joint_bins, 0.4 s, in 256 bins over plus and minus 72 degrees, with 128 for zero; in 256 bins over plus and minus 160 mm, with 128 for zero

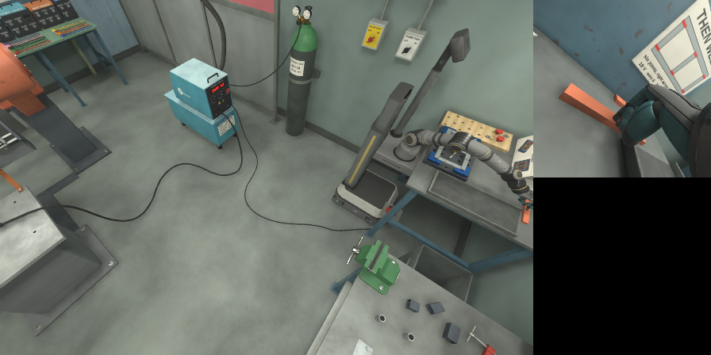R joints 33 46 39 77 -101 23 82, 712 -99 200, 41 -11 -91, 87 -24 42, 0, tips 18 37 68, 15 40 105, 5 37 63. Torso joints 391. Base. Camera -41 -1404 1325, -36 43 -83, 78 63 -2

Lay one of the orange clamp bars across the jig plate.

128 123 130 128 140 130 118 0 128 128 128 128 128 128 128 128 128 128 128 128 128
